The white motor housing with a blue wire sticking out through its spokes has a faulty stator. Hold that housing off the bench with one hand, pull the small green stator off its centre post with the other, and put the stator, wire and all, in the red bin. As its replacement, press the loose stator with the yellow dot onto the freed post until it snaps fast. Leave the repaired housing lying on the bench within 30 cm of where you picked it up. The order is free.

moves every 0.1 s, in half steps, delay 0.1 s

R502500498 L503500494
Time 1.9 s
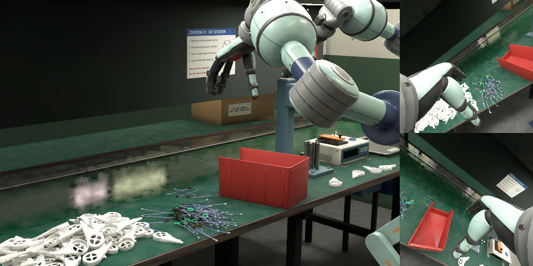C512 R573542660500600500431500573096t515488623i521606624m504606625r487607622e657516685 L520543577499600500568500427096t515512623i521394624m504394625r487393622e555532485

Lm500502500
R503498496 Li498500500m500519499r500511501
Li496500500m500544485r500542494
Li495500500m502556462r502564467
Lm502542456r503552448
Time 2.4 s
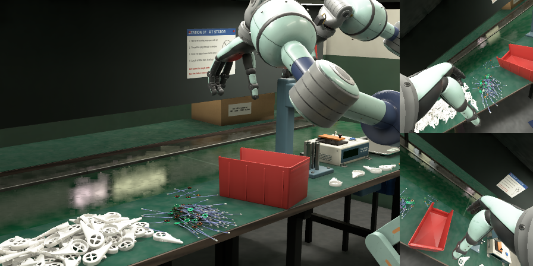C512 R573542659500600500431500573096t515488623i521606624m504606625r487607622e657516685 L520543577499600500568500427087t515512623i518395624m504427618r487421620e555532485

Li498500500m502518468r503525455
Lm501504486r501503475
Lm500501494r500500492
Li499500500m500500496r500499496
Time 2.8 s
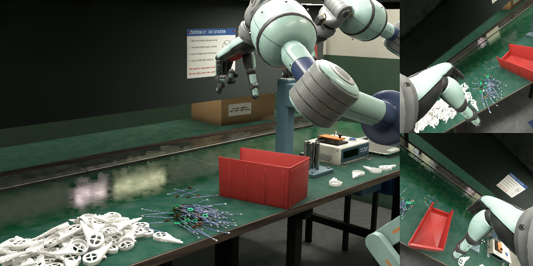C512 R573542659500600500431500573096t515488623i521606624m504606625r487607622e657516685 L520543577499600500568500427072t515512623i516395624m506456578r490460568e555532485

L500516500503498496500t500497501i500504501m500500497
L495542503507496493500t500493501i500507501
L489570506512492488500t500490501i500510501
L484588512517490485500t500489500i500510500
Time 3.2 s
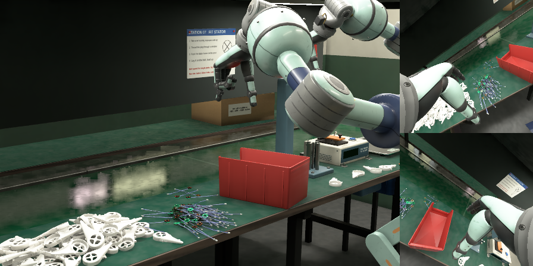C512 R573542659500600500431500573096t515488623i521606624m504606625r487607622e657516685 L519551579504600505571500429061t515505624i515402625m506456575r490460566e551543486

Re494508501 L485598518519490485500t500489500i500510500e464630533
L484604522519490485500t500489500i500510500e483624532
L485604528517488485500t500489500i500510500e498588522
L488594538516486487500t500489500i500511500
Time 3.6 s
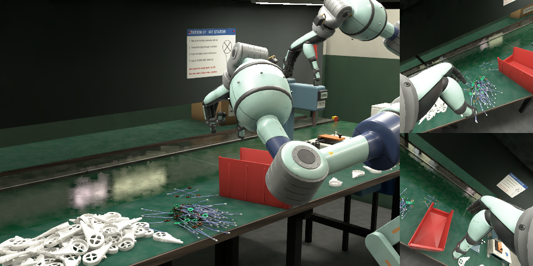C512 R573542659500600500431500573096t515488623i521606624m504606625r487607622e658516685 L514573586515597520577501436042t515492624i515415625m506456575r490460566e546574493

L488588551514482488500t500489500i500511500
L483578564512480490500t500490500i500511500
L483564578509478493500t500491500i500511500
L485550589507476497500t500491500i500511500
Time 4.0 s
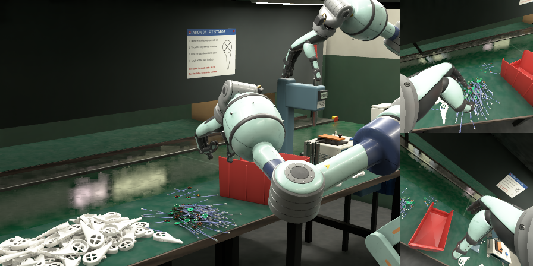C512 R573542659500600500431500573096t515488623i521606624m504606625r487607622e658516685 L510589598519593530584500446025t515481624i515427625m506456575r490460566e546579496

L488538595504474501500t500491500i500504500
L489532602502474500500t500492500i500504500
L489526604502476502500t500497500i500503500
L491524604500476502500i500501500
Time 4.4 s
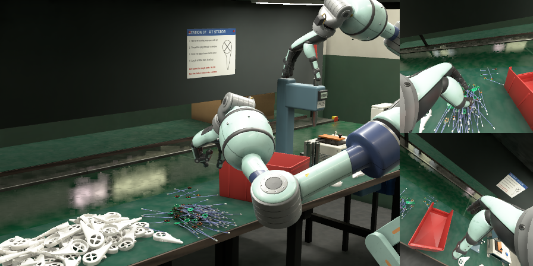C512 R573542659500600500431500573096t515488623i521606624m504606625r487607622e658516685 L506599622514593535594499465010t515471624i516435625m506456575r490460566e539591522

L491526604500474502500t501491497i501510497m500500498r500500499
L491526604502474502500t500499500i500501500m500500499r499500500
L491526604502474502500t500495499i500505499
L489528604500474502500t501488496i502512496m500500498r500500498
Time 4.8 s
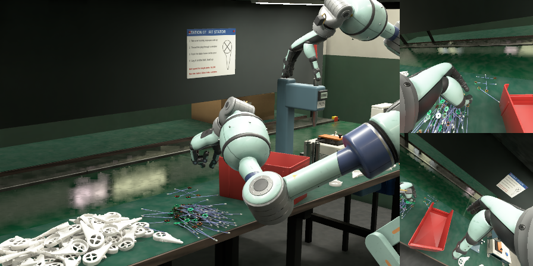C512 R573542659500600500431500573096t515488623i521606624m504606625r487607622e658516685 L503606645507593537599499483005t516468624i516439625m506456573r490460566e540597548

L491542590500478502500t499502501i499498501m500500501r501500500
L495564566500484502500i499494502
L498572538502488502500
L502564514
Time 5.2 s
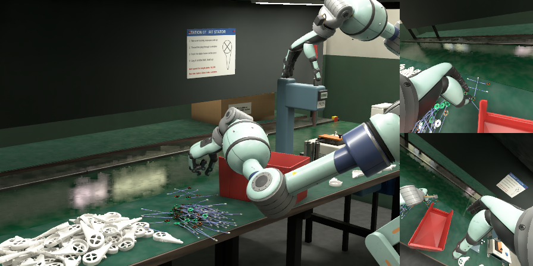C512 R573542660500600500431500573096t515488623i521606624m504606625r487607622e658516685 L501620660502593537600500496006t515468624i516439625m506456574r491460566e545601563

L502540502
L502516498
L502500498500500500500
hold
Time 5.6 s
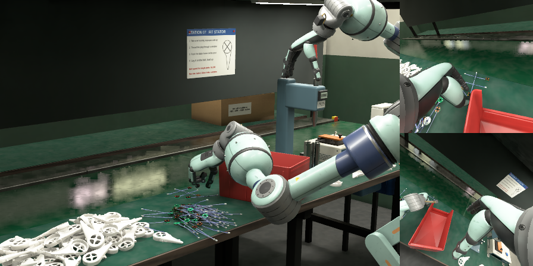C512 R573542659500600500431500573096t515488623i521606624m504606625r487607622e658516685 L501625660501593537600500497007t515469625i515438625m506456574r491460566e546604562

hold
hold
hold
hold
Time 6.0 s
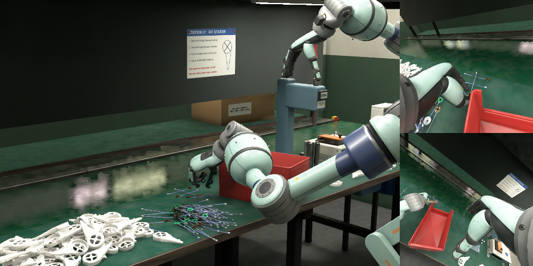C512 R573542659500600500431500573096t515488623i521606624m504606625r487607622e658516685 L501625660501593537600500497007t515469625i515438625m506456574r491460566e546604562

hold
hold
L503496496
hold
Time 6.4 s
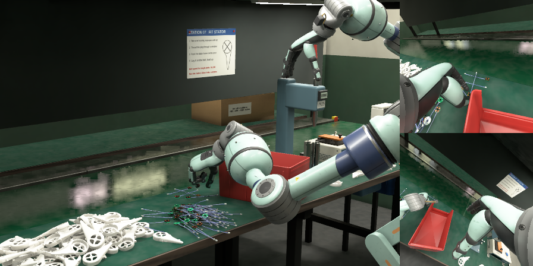C512 R573542659500600500431500573096t515488623i521606624m504606625r487607622e658516685 L501625660501593537600500497007t515469625i515438625m506456574r491460566e546604562

L503496496
hold
hold
L500502500500504500500
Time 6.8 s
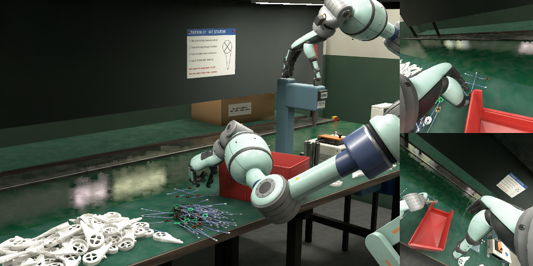C512 R573542659500600500431500573096t515488623i521606624m504606625r487607622e658516685 L501625660501593537600500497007t515469625i515438625m506456574r491460566e546604562

L496508501500506500500
L494512501502508500500
L494514501502510500500
L494512501502510500500
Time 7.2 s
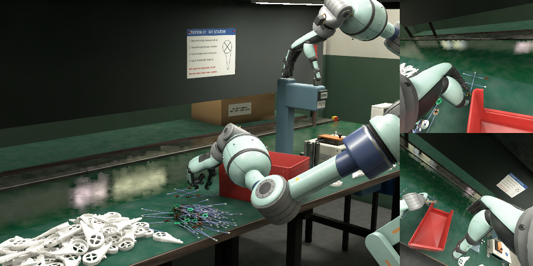C512 R573542659500600500431500573096t515488623i521606624m504606625r487607622e658516685 L500627661503593538600500492007t515469625i515438625m506456574r491460566e546604561

L496508499500506500500
L498504498500502500500
hold
hold
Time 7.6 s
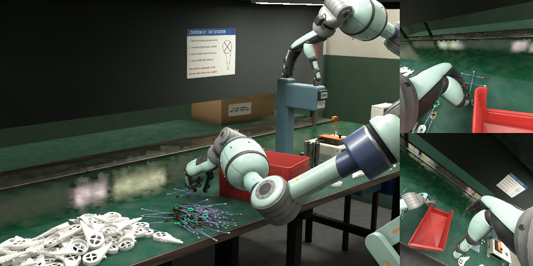C512 R573542659500600500431500573096t515488623i521606624m504606625r487607622e658516685 L499629661505592538599500488007t515469625i515438625m506456574r491460566e546604561

hold
hold
L500502498
L500504498
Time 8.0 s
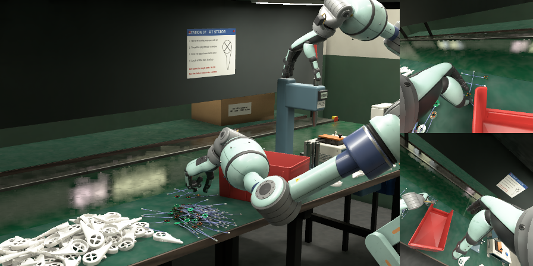C512 R573542659500600500431500573096t515488623i521606624m504606625r487607622e658516685 L499629661504592538599500488007t515469625i515438625m506456574r491460566e546604561

L500506498
L498504498
L498504498
L500504500e499492516
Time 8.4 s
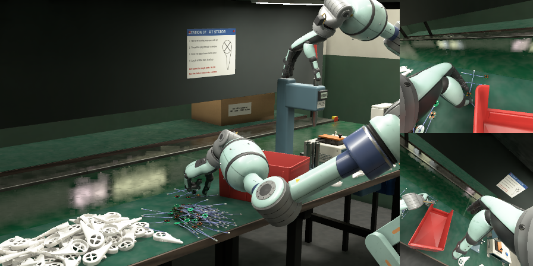C512 R573542659500600500431500573096t515488623i521606624m504606625r487607622e658516685 L498631661505592538599500488007t515469625i515438625m506456574r491460566e546605560

L500504500
L498504498
L499506496
R502500498 L503498496
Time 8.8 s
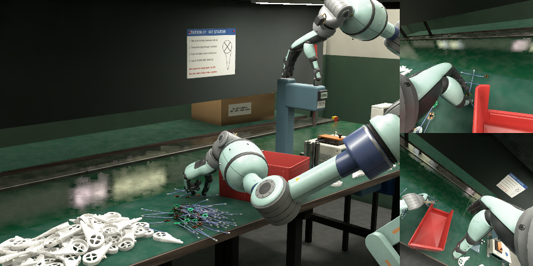C512 R573542659500600500431500573096t515488623i521606624m504606625r487607622e658516685 L498631661504592538599500488008t515470625i515438625m506456574r491460566e546604560

hold
hold
hold
hold
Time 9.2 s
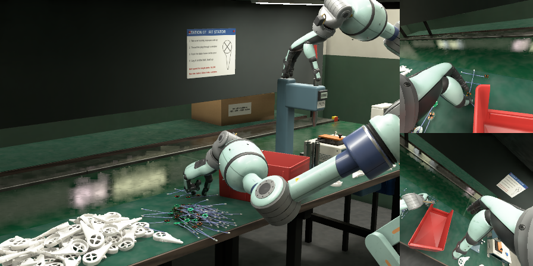C512 R573542660500600500431500573096t515488623i521606624m504606625r487607622e658516685 L498631661505592538599500488008t515470625i515438625m506456574r491460566e546604560

hold
hold
hold
hold
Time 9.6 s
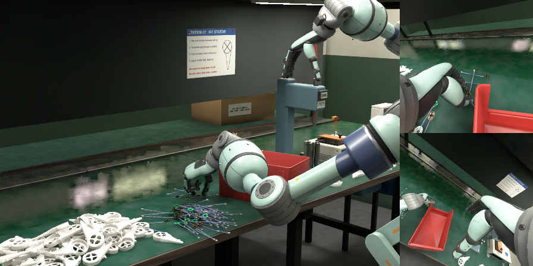C512 R573542660500600500431500573096t515488623i521606624m504606625r487607622e658516685 L498631661504592538599500488008t515470625i515438625m506456574r491460566e546604560

Lt500495500i500504500
Lt500493500i500505500
Li500505500
Lt501493500i501506500
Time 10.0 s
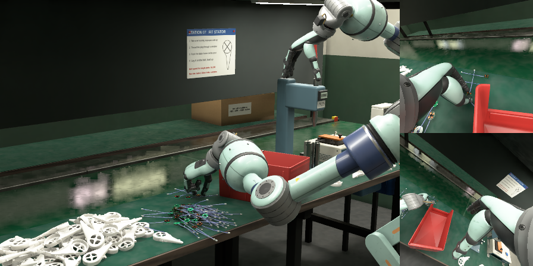C512 R573542659500600500431500573096t515488623i521606624m504606625r487607622e658516685 L498631661504592538599500488001t515465625i516442626m506456574r491460566e546604560

Lt501494500i501505500
Lt500494500i501506500
Lt500495499i500505499
Lt500492497i501508497m500500498r499500498
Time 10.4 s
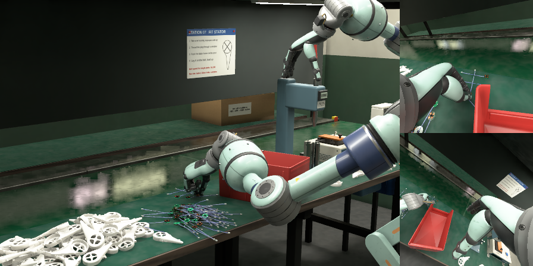C512 R573542659500600500431500573096t515488623i521606624m504606625r487607622e658516685 L498631661504592538599500488000t515460625i516446626m506456574r491460566e546604560

Lt501489495i502512495m500500497r499500497
Lm500500497
Lt500494498i501507498m500500497r500500497
L503496496i501506498m500500497r500500497
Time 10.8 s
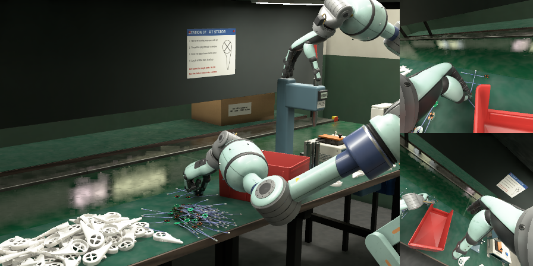C512 R573542659500600500431500573096t515488623i521606624m504606625r487607622e658516685 L498631661504592538599500488000t515460624i516447626m506456571r490460562e546604560

L502492498m500500497
L502488498m500500497r500499497
L502482498
L502478498m500500497
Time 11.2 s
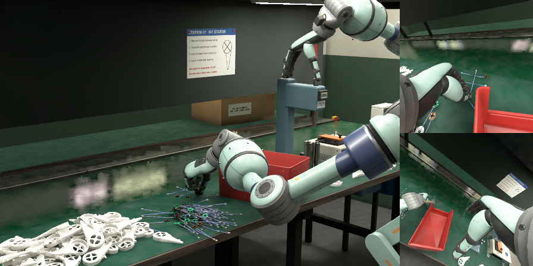C512 R573542659500600500431500573096t515488623i521606624m504606625r487607622e658516685 L498630661505592538599500488000t515460625i516447626m506456568r490459559e546604560

L502476498
L502476498
L500476498
L502482498
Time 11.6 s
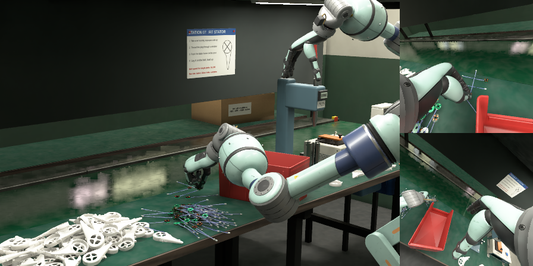C512 R573542659500600500431500573096t515488623i521606624m504606625r487607622e658516685 L498625661504592538599500488000t515460625i516447626m506456565r490458558e545602561

L503492496
hold
hold
hold
